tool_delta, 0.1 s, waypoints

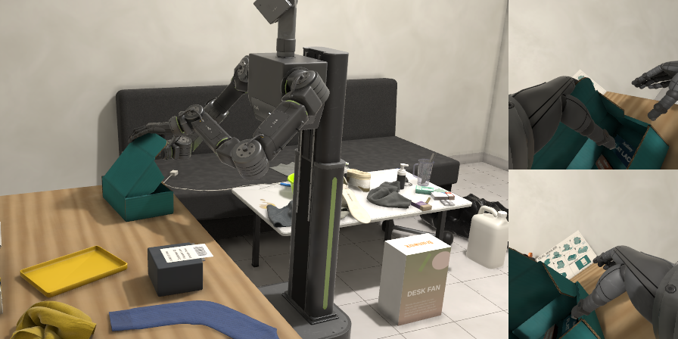R -390 609 1972, -31 16 -94, -95 -17 28, 81, tips 13 -11 103, 18 88 105, 3 90 105, -11 90 102, -23 86 87. L -344 543 1889, -50 87 0, 87 50 0, 81, tips 13 11 103, 18 -88 104, 3 -90 105, -10 -90 102, -24 -88 86. Base. Camera 1499, 1 31 95, 100 -3 0

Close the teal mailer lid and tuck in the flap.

R494520501511486480499t500501500i500501500m500500500r500500500l500502499 L507530518498499499500t500500500i499503501m500500500r500500500l500500500 B499499500
